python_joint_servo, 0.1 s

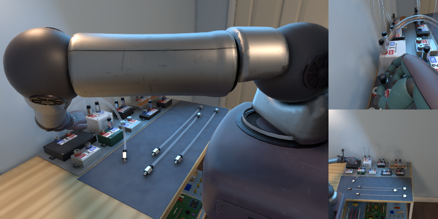R joints -35 88 -53 66 -11 24 159, 764 -52 83, 73 -10 -67, -14 -99 0, 5, tips 20 32 107, 18 60 108, 6 45 63, -10 43 56, -22 42 51. Torso joints 754. Base. Camera 81 360 451, 46 -79 -40, -87 -49 -3
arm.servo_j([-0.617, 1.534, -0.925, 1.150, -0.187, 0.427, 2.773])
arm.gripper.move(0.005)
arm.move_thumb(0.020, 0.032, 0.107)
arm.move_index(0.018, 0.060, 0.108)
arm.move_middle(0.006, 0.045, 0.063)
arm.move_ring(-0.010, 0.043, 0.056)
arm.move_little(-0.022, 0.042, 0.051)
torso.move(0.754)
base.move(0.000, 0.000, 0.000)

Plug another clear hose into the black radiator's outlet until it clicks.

arm.servo_j([-0.616, 1.542, -0.927, 1.148, -0.186, 0.425, 2.776])
arm.gripper.move(0.000)
arm.move_thumb(0.018, 0.051, 0.094)
arm.move_index(0.022, 0.042, 0.097)
arm.move_middle(0.006, 0.046, 0.061)
arm.move_ring(-0.011, 0.044, 0.054)
arm.move_little(-0.022, 0.043, 0.050)
